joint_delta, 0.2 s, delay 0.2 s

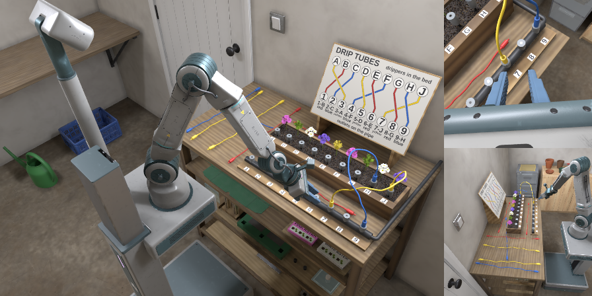R joints 43 21 -16 129 -52 -15 -133, 363 -419 153, 44 -46 -77, -73 -68 -1, 30. Torso joints 573. Base. Camera -359 -851 1149, 46 57 -68, 72 -69 -9

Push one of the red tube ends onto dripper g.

R573475795490592793596500 T501 B500500500
